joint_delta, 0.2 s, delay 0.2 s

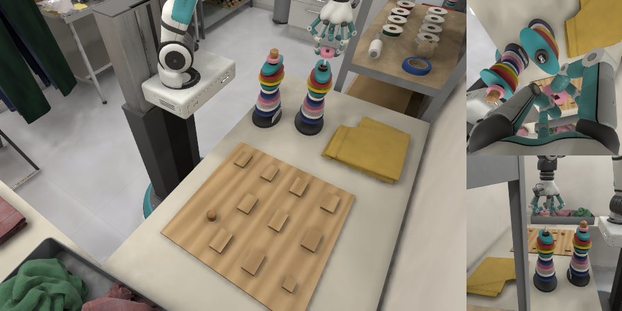R joints -37 14 92 -3 74 108, 480 308 361, 2 -5 -100, 34 -94 5, 66, tips 0 28 100, 26 -8 108, 29 37 147, -30 37 147, -26 -8 108. Torso joints 690. Base. Camera 719 -626 842, -37 54 -76, 83 56 0

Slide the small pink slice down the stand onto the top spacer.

R449548479500475549485t500499500i499500501m486498498r515498497l501501500 B500500500
